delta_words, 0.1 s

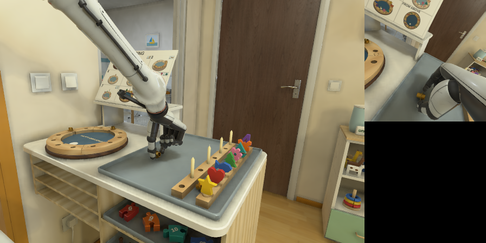R -79 295 727, -16 98 11, 50 -1 86, 17, tips 21 39 176, 22 94 178, 9 61 105, -14 57 94, -30 55 85. Base. Camera 326, 1 24 97, 100 -4 0

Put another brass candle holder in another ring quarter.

R right 3 near 1 tipaway 3 tipleft 6 open 1t500500500i499499500m500500500r500500499l500500500 B500500500
